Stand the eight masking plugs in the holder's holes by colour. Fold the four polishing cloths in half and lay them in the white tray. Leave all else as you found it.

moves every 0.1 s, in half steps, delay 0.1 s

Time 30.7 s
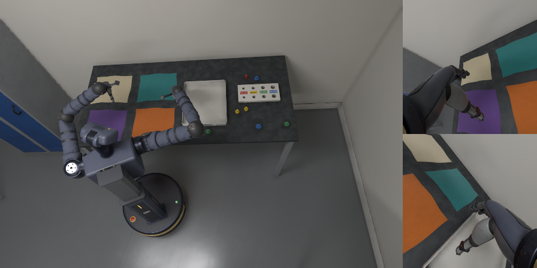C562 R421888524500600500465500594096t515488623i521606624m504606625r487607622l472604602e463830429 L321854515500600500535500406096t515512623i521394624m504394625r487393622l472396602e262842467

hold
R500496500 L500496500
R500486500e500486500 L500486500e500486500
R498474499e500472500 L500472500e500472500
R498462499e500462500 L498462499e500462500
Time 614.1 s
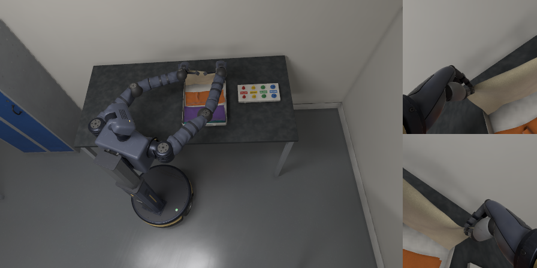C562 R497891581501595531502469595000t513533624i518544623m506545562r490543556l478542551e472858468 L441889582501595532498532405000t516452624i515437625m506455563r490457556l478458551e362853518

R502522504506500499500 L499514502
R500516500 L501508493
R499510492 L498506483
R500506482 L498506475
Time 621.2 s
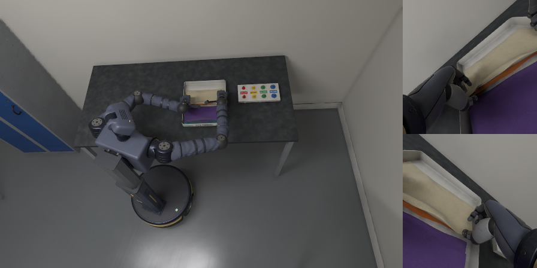C562 R495924540500598521502479598015t515526624i515568625m506544573r490541563l479539559e495869428 L439924534500598521498521402019t515477624i515429625m507456573r490459564l478460558e359872517

Rr500500502 Lr500500502
Rm500500501
Rr500499501 Ll501501501
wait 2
R500498500498500499500 L499494502
R500494500497500500500 L499488502498500499500
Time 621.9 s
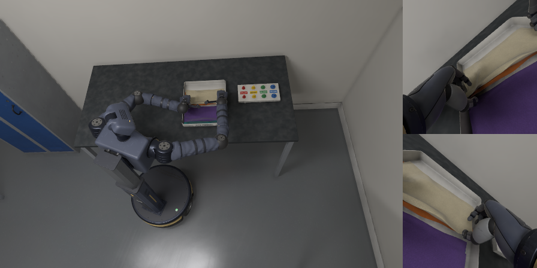C562 R496924540501598521502479598015t515526624i515567625m506544574r490540566l479539560e495869428 L439924534500598521498521402019t515477624i515430625m507457574r490459566l479461560e359872517

R500488500 L499482502497500500500
R499484502497500500500 L499480502497500500500
R499484502 L500480503497500500500
R499484502497500500500 L499482504496500499500
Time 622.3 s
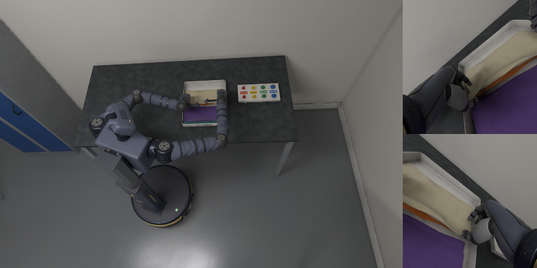C562 R495920540500598519502481598015t515526624i515567625m506544574r490540566l479539560e495868428 L439919535500598518498518402019t515477624i515430625m507457574r490459566l479461560e359870518

R499484502 L497482513493500499500
R499484504497500500500 L496482520490500500500
R500482510497500500500 L495484532490500500500
R500480516496500499500 L492486538492500501500e488484511
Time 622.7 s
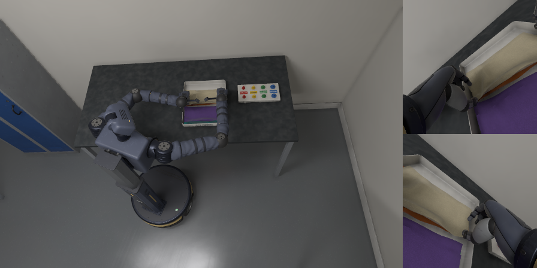C562 R496917541500599517502483599015t515526624i515567625m506544574r490540566l479539560e495867430 L438916539501599512498512401019t515477624i515430625m507457574r490459566l479461560e357868520

R501482521 L493490540492500501500e488482511
R500484526497500500500 L494494539490500500500e491492508
R498490527497500500500 L494498536490500500500e492498506
R501494527496500499500 L494502536492500501500
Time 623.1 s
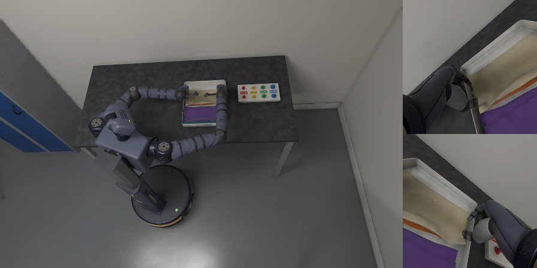C562 R496914547500599515502485599015t515526624i515567625m506544574r490540566l479539560e493865436 L436915547500600505498505400019t515477624i515430625m507457574r490459566l479461560e354866522

R502498525 L495506535494500501500
R501498527497500500500 L496508533493500499500
R500500526497500500500 L495512535493500499500
R500500526497500500500 L495514535493500499500
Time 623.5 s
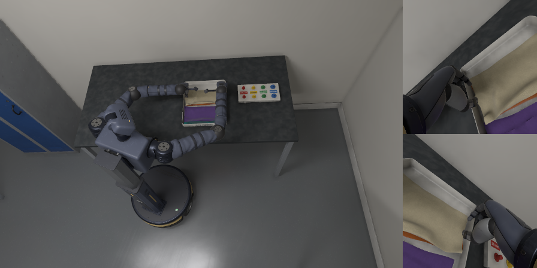C562 R496914553500599511502489599015t515526624i515567625m506544574r490540566l479539560e490865443 L435917555500600499498499400019t515477624i515430625m507457574r490459566l479461560e354866522

R499500523 L497514526
R500498516 L499512517497500500500
R501498506 L501506508
hold
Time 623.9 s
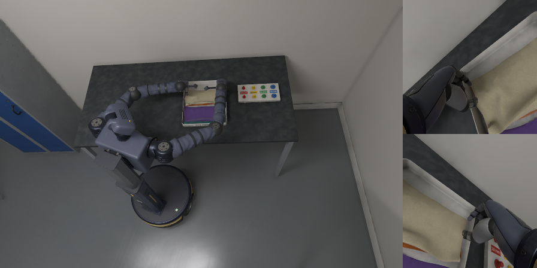C562 R496914556500599511502489599015t515526624i515567625m506544574r490540566l479539560e487865448 L435919559500600496498496400019t515477624i515430625m507457574r490459566l479461560e354867521

hold
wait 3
R500500500
hold
hold
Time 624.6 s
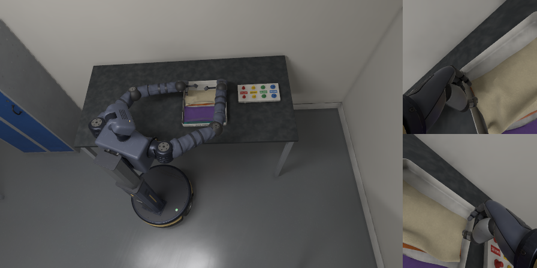C562 R496914556500599511502489599015t515526624i515567625m506544574r490540566l479539560e487865448 L435919558500600497498497400019t515477624i515430625m507457574r490459566l479461560e354867521

L497506497503500500500t500498500i500502500
L497514495i500503500
L499522492506500499500t501490499i501510498m500500498r500500498l500500498
L499524492508500499500t500498500i500502500m500499500r500501500l500500499
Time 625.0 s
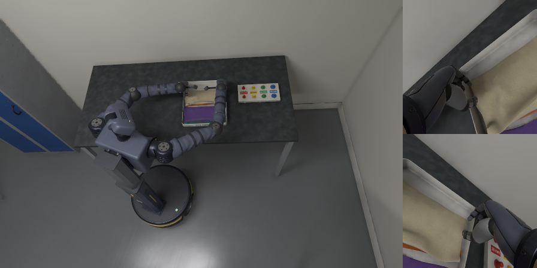C562 R496914556500599511502489599015t515526624i515567625m506544574r490540566l479539560e487866448 L435922557500600500498500400010t515472624i516436624m507457573r490460565l479461559e353869521

L498520493508500499500t501492498i501508498m500500499r500500498l500499498
L498516496506500499500t500504501i499495501m500500502r500500501l500500501
L500514500i499496501
L500512500502500501500
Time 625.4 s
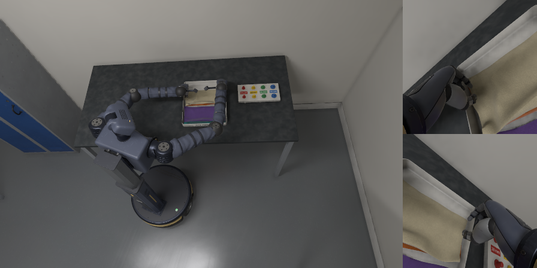C562 R496914556500599511502489599015t515526624i515567625m506544574r490540566l479539560e487866448 L434926557500600504498504400014t515474624i515433625m507457574r490460566l479461559e353871521

L500510500
L500510500
L500508500501500498500
L498504499
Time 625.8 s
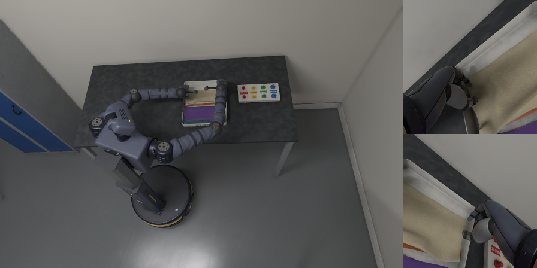C562 R496914556500599511502489599015t515526624i515567625m506544574r490540566l479539560e487865448 L435928557500600504498504400015t515475624i515432626m507457575r490460566l479461559e353873521

L498502499
L500502500502500501500
L500500500
hold
